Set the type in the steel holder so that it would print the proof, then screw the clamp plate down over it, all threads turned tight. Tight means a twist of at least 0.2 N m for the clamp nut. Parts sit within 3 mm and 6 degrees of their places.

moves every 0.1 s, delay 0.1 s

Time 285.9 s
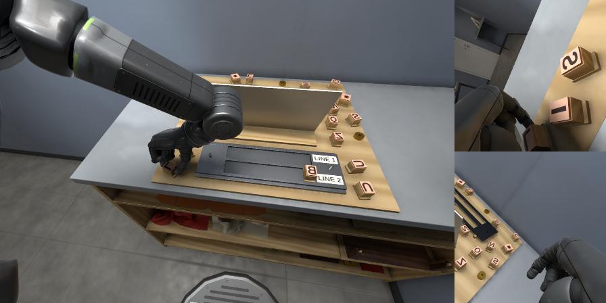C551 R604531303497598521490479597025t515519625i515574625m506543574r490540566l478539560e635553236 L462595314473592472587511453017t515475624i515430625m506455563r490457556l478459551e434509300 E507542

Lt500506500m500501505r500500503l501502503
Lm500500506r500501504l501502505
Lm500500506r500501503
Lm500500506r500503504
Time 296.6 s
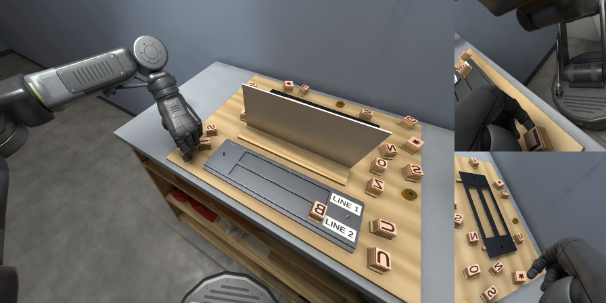C551 R608541298500600500493500600025t515519625i515574625m506543574r490540566l478539560e636550230 L468593326499600500441500581014t515473624i515432625m506457574r490460566l479461559e399547299 E507542

Lt501489497m500500497r500500497l501500497
Li501510498m500500497r500500497
Lm500500497r500500497l501499497
L499498499t501490498m500500497r500500497
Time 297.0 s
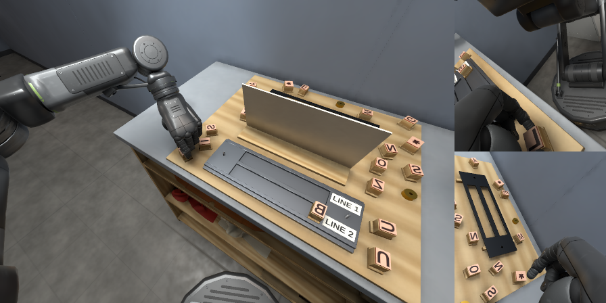C551 R608541298500600500493500600025t515519625i515574625m506543574r490540566l478539560e636550230 L468593326499600500441500581013t515472624i515432625m507457570r490460562l479461556e399547299 E507542

L499495499m500500497r500500497l500500498e501494500
L499488499m500500497l500500498
L500479499500499499500m500500497r500499497l500500498
L503471497500494500500
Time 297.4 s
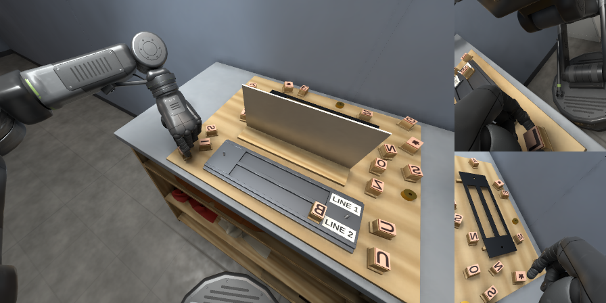C551 R608541298500600500493500600025t515519625i515574625m506543574r490540566l478539560e636550229 L468589326500600500441500581013t515472624i515432625m507457565r490460558l479460553e399545299 E507542

L509466495499487501500m500499498l500499499
L522470487498477501500e497484496
L536477480498469502500m500499499r499499499l500499499e495483494
L544485475498465502500e499483496
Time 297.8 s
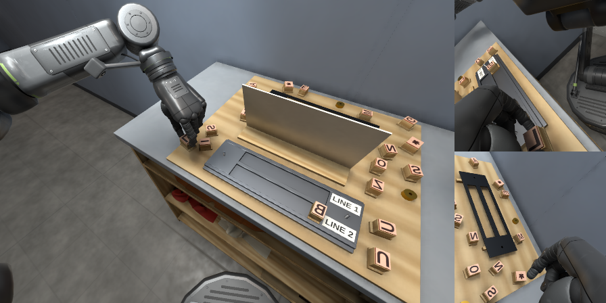C551 R608541298500600500493500600025t515519625i515574625m506543574r490540566l478539560e636550230 L477577322498600497420500560014t515472624i515432625m507455563r490459557l479459552e398538297 E507542

L547490474499464502500e502481497
L548495473499463502500e508476499
L548498474499464503500
L549499474499464503500
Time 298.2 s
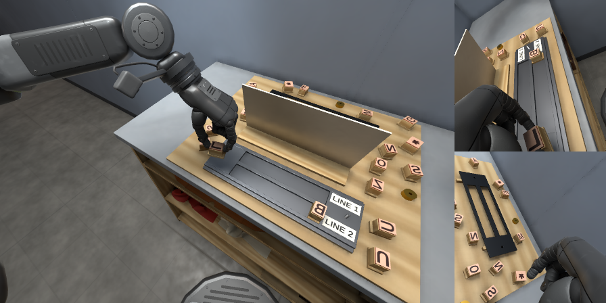C551 R608541298500600500493500600025t515519625i515574625m506543574r490540566l478539560e636550230 L494574313496600494402497519014t515472624i515432625m507455563r490458556l478459551e400531297 E507542

R499498499 L549499473499464503500
L548499473500464504500e547445496
L548499473500464504500e560439489
L548500473500464504500
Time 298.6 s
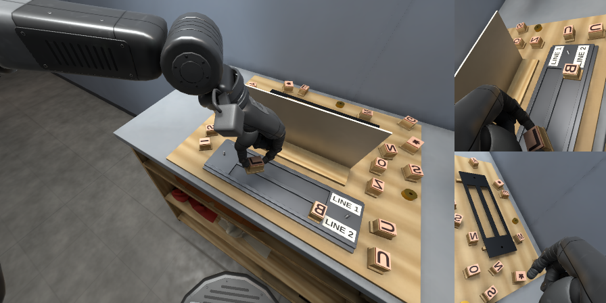C551 R608541298500600500493500600025t515519625i515574625m506543574r490540566l478539560e636551230 L515574302493599490405490469014t515472624i515432625m507455563r490458556l478459551e414514297 E507542

L547502474500464505500
L544505476501465505500
L539510478501467505500
L525515485501476503500
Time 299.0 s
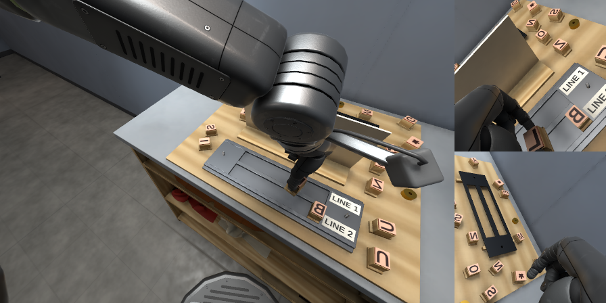C551 R608541298500600500493500600025t515519625i515574625m506543574r490540566l478539560e636550230 L534576292491599487432484428014t515472624i515432625m507455563r490458556l478459551e444494289 E507542

L512517493500486501500e531505499
L502511498500494500500e513509506
hold
L499500499
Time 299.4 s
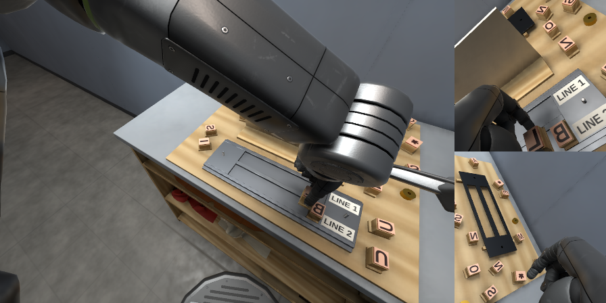C551 R607541298500600500493500600025t515519625i515574625m506543574r490540566l478539560e636550230 L539582290491599486447483417014t515472624i515432625m507455563r490458556l478459551e460493286 E507542

hold
hold
hold
L498505499e501507507
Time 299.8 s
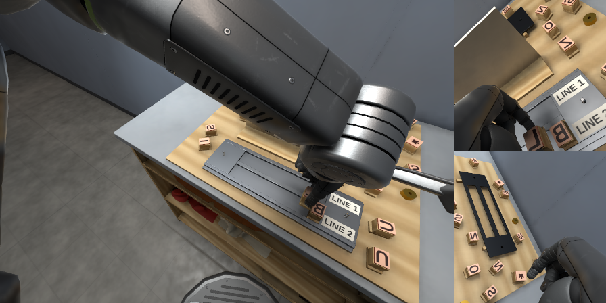C551 R608541298500600500493500600025t515519625i515574625m506543574r490540566l478539560e636550230 L539582290491599486447483417014t515472624i515432625m507455563r490458556l478459551e460493287 E507542

L498512499e502515514
L499515498e504517515
L500513498e505514511
L501510498e505512509
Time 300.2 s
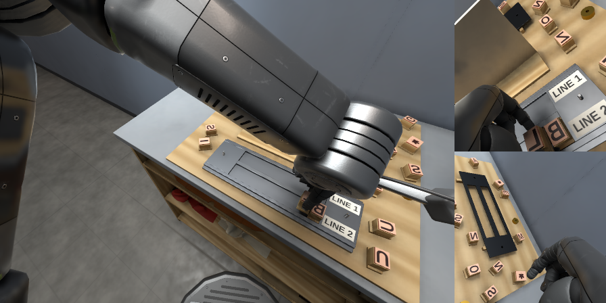C551 R608541298500600500493500600025t515519625i515574625m506543574r490540566l478539560e636550230 L539587289491599486447483417014t515472624i515432625m507455563r490458556l478459551e460498291 E507542

L501507498e504511508
L501503499e502509507
L501501499e501509507
L501499501e501510507
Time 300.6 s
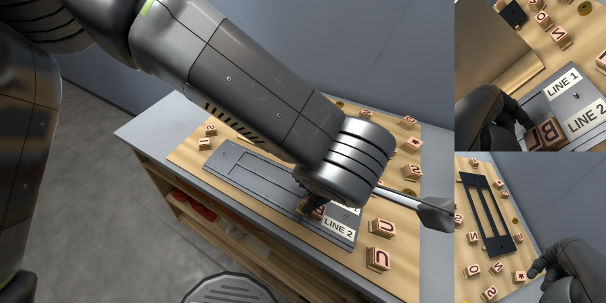C551 R608541298500600500493500600025t515519625i515574625m506543574r490540566l478539560e636550230 L540590289491599486447483417014t515472624i515432625m507455563r490458556l478459551e461502294 E507542

L501499502e500510507
L501499501e500510507
L500500500e500509506
L499500499502501498500e500508505
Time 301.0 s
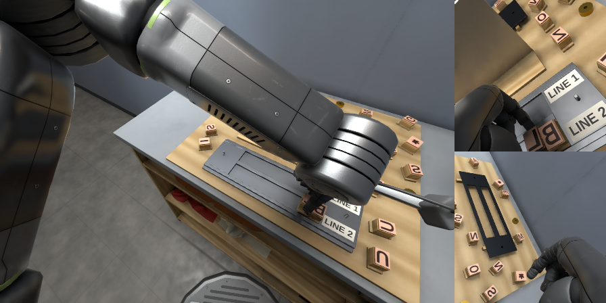C551 R608541298500600500493500600025t515519625i515574625m506543574r490540566l478539560e636550230 L540590290491599486447483417014t515473624i515432625m507455563r490458556l478459551e461506297 E507542

L499501498505501497500e500506504
L499501497506500496500
L498502497505500496500t500492498i501507498r500499500e502505502
L497501497505500497500t500497499i500502499e500508505
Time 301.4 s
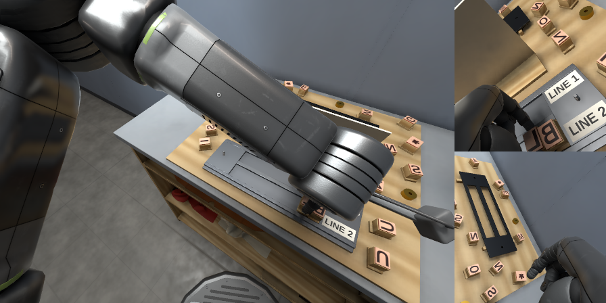C551 R608541298500600500493500600025t515519625i515574625m506543574r490540566l478539560e636550230 L540590289495600492446490416014t515473624i515433625m507455563r490458556l478459551e461508299 E507542

L497501496504500497500t501500500i500499500r500501500
L498500497503500498500t500501500i500498500r500501500
Lt500501500i500498500
Lt500502500i500498500
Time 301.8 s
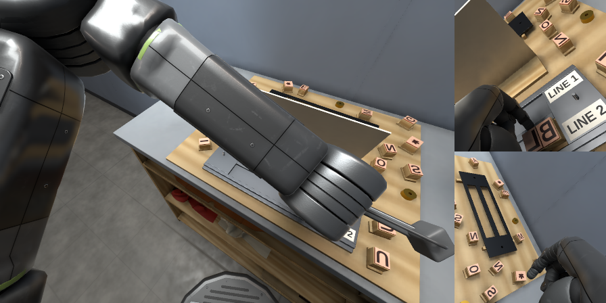C551 R608541298500600500493500600025t515519625i515574625m506543574r490540566l478539560e636550230 L540591289498600497446496416017t514475624i515431625m507455563r490459556l478459551e460510300 E507542

Lt500504500i500496500
Lt500504500i500498500m500500501r500500501l500500501
Li500499500m500501505r500501504l500500503
L499494500t500503500i500498501m500500506r500501503l500501503e498504503
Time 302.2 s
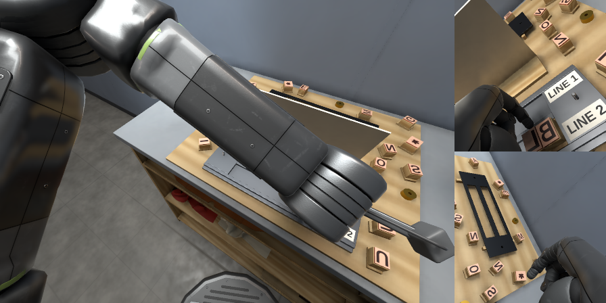C551 R608541298500600500493500600025t515519625i515574625m506543574r490540566l478539560e636550230 L540591289498600497446496416022t514479624i515428625m507456565r490459558l478459552e460510300 E507542

L499485500t501502500m500500506r500501506l501502505e495507505
L491478507500503500500t501502500m500500506l501501504e480507508
L479477520500508499500r500500504l501501504
L467480531500512499500r500500502l500500502
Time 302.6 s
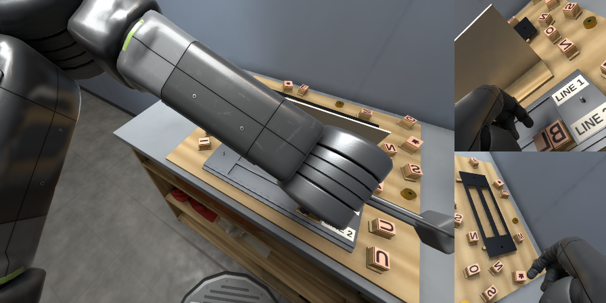C551 R607541298500600500493500600025t515519625i515574625m506543574r490540566l478539560e635550230 L537585291498600497443496418025t515481624i515425626m507456572r490460563l479461557e456512302 E507542

L459485536500515499500r500500502l500500502
L455489536500516499500m500500501
L454492536501516499500e434516494
L454493534501515500500e439515489
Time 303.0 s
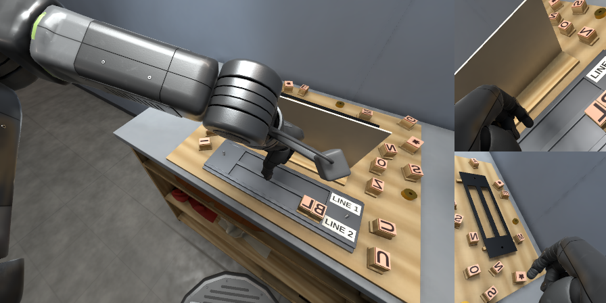C551 R608540298500600500493500600025t515519625i515574625m506543574r490540566l478539560e636550230 L519579307499600498426498433025t515481624i515425626m507456574r490460566l479461560e423518302 E507542

L453494534501516500500
L453495536501516500500
L454498539501516500500
L459499542501516500500
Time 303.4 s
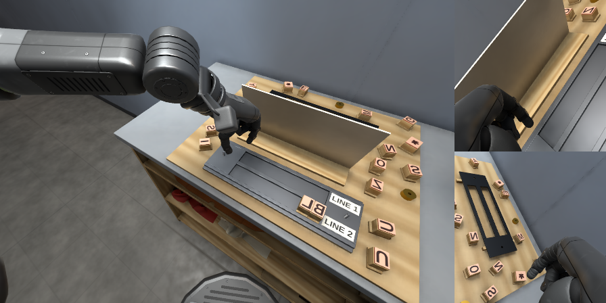C551 R608541298500600500493500600025t515519625i515574625m506543574r490540566l478539560e636550230 L500578322499600499413499451025t515481624i515425626m507456574r490460566l479461560e402528297 E507542

L464501545500516499500
L469504548501516500500
L474506548501516500500e503516506
L481508540501514500500
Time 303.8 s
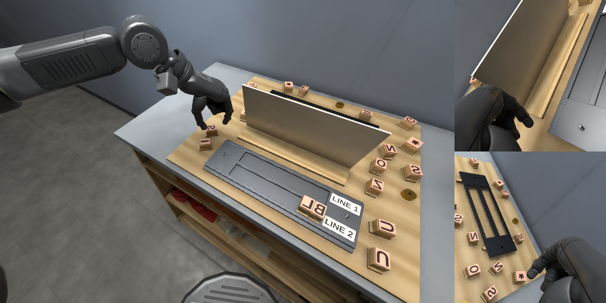C551 R608541298500600500493500600025t515519625i515574625m506543574r490540566l478539560e636550230 L487579341500600499404499471025t515481624i515425626m507456574r490460566l479461560e398537297 E507542

L487510530501510500500
L492508517501506500500
L496504506501503500500
L498500500
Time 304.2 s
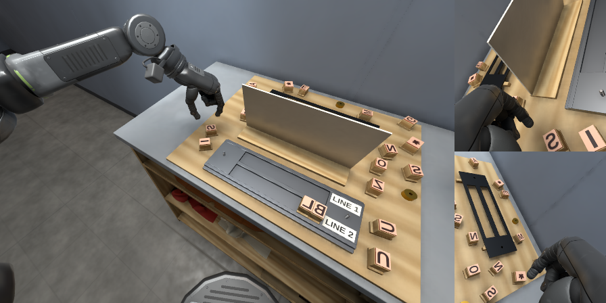C551 R608541298500600500493500600025t515519625i515574625m506543574r490540566l478539560e636550229 L483582350500600499402500481025t515481624i515425626m507456574r490460566l479461560e400540299 E507542

hold
hold
L501507497
L503515495500501500500
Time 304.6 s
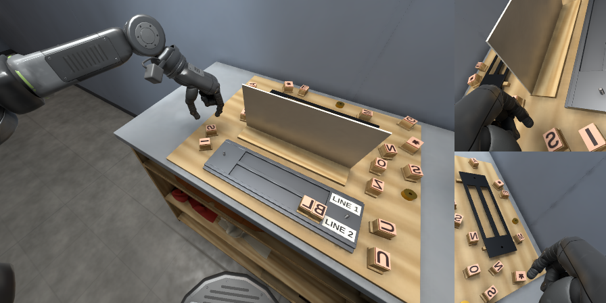C551 R608541298500600500493500600025t515519625i515574625m506543574r490540566l478539560e636550230 L483583350500600499402500482025t515481624i515425626m507456574r490460566l479461560e400540299 E507542

L502519494
L502518495
L500515497
L499511499t500497500i500503500
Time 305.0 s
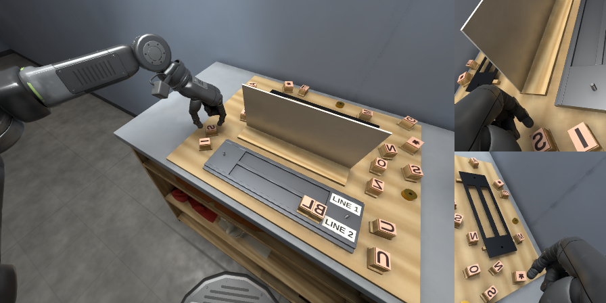C551 R608541298500600500493500600025t515519625i515574625m506543574r490540566l478539560e636550230 L485590348500600499402500483025t515481624i515425626m507456574r490460566l479461560e400544299 E507542

L499507499t500496500i501505499
L499503499t500492499i501510498m500500497r500499498l500500498
Lt500497500i500505500m499500500r500500501l501500500
Lt500497500r500500501
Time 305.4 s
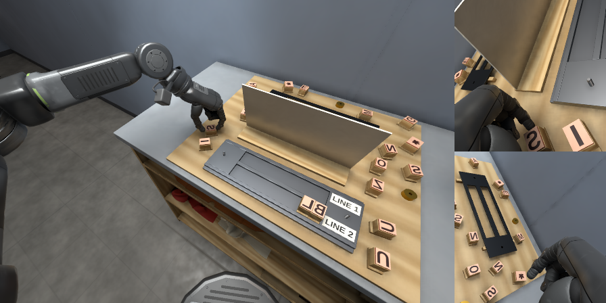C551 R608541298500600500493500600025t515519625i515574625m506543574r490540566l478539560e636550230 L485593348500600499402500483016t515476624i515433625m506456572r490460565l479461559e400546299 E507542

Lt500499500r500500501l500500501
Lt500495499i500504499m500500499r500500498l500500499
Lt500491498i501509497m500500497r500500497l500500497
Lr500500497
Lt501489498i502510498m500500497r500500497l501499497
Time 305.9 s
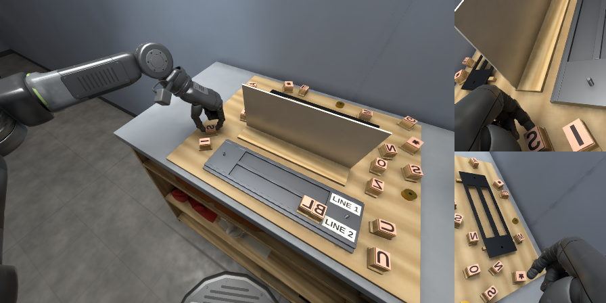C551 R608541298500600500493500600025t515519625i515574625m506543574r490540566l478539560e636550230 L485593348500600499402500482014t515474624i515434625m506456572r490460564l479461558e400546299 E507542

Li501510498m500500497r500500497
L499497499m500500497r500500497l501499498
L499495499m500500497r500500497l500500498
L499487499e501492500
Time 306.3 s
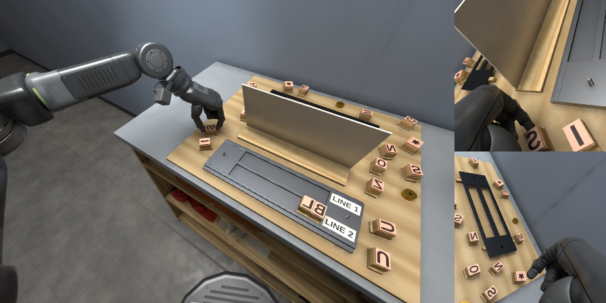C551 R608541298500600500493500600025t515519625i515574625m506543574r490540566l478539560e636550230 L485593348500600499402500483014t515474624i515433625m506456568r490460560l479460555e400545299 E507542

L500478498500499500500m500500497r500499497l500500498e502487500
L502471491500494501500e499481497
L505470480499488501500m500500497l500499498
L511475466497479503500
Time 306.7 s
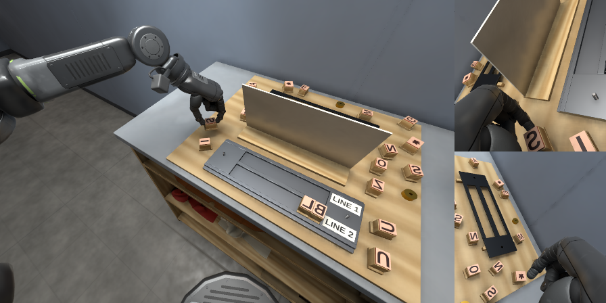C551 R608541298500600500493500600025t515519625i515574625m506543574r490540566l478539560e636550229 L486582344499600499403499474014t515474624i515433625m506456564r490459557l479459552e398538297 E507542

L517481454496472504500m500499498r499499499
L523486447496469505500
L527490448496469505500e522459499
L529497452496469505500r500498499l500499499
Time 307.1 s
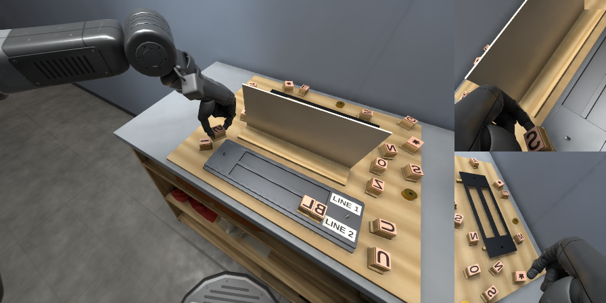C551 R608540298500600500493500600025t515519625i515574625m506543574r490540566l478539560e636550230 L493577327495600493418492443014t515474624i515433625m506455562r490458556l478459551e399528295 E507542

L529504458496471505500
L521512471497478504500
L510516485498487503500
L502512495499494501500
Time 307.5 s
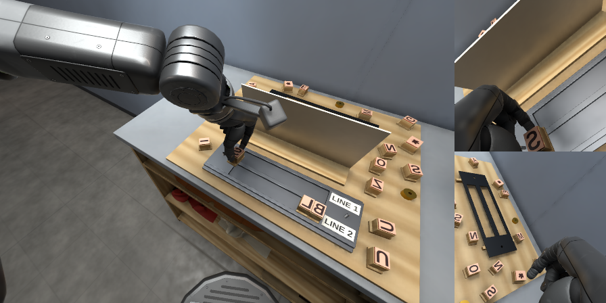C551 R608541298500600500493500600025t515519625i515574625m506543574r490540566l478539560e636550230 L503580313491599487444484419014t515474624i515433625m506455562r490457556l478458550e413515298 E507542

hold
L499499499
hold
hold
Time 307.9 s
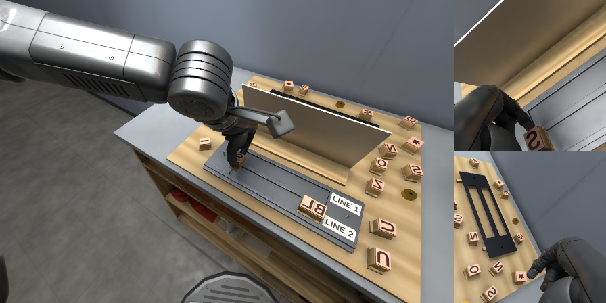C551 R608541298500600500493500600025t515519625i515574625m506543574r490540566l478539560e636550230 L504582312491599486447483417014t515474624i515433625m506455562r490457556l478458550e416515299 E507542

hold
L499506500
L499513500
L499516499
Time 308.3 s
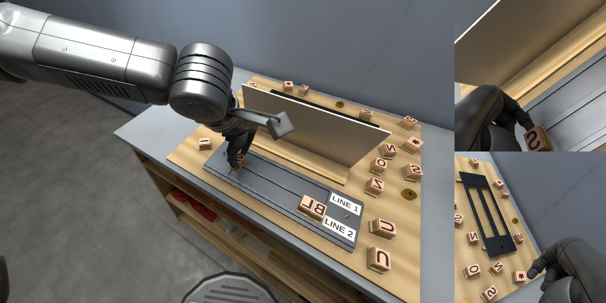C551 R608541298500600500493500600025t515519625i515574625m506543574r490540566l478539560e636550230 L504585312491599486447483417014t515474624i515433625m506455562r490457556l478458550e417516300 E507542

L499513500
L499510500
L498507499
L497504500
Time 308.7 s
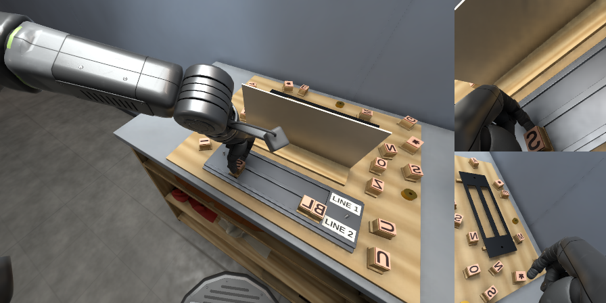C551 R608541298500600500493500600025t515519625i515574625m506543574r490540566l478539560e636550230 L504589312491599486446483417014t515474624i515433625m506455562r490457556l478458550e417519301 E507542

L497501501e500498499
L498500502
L499499503
L500499502
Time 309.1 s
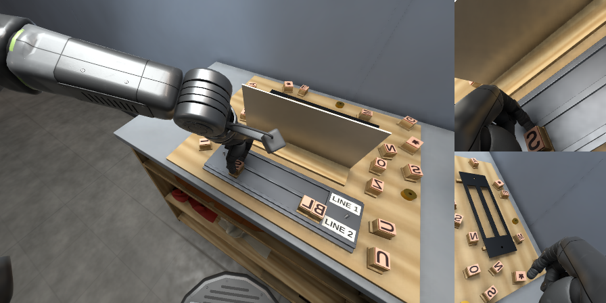C551 R608541298500600500493500600025t515519625i515574625m506543574r490540566l478539560e636550230 L504590313491599486447483417014t515474624i515433625m506455562r490457556l478458550e417519301 E507542

L500499502501500500500
L499500500503500499500
L497500499505500497500
L497501498505500496500
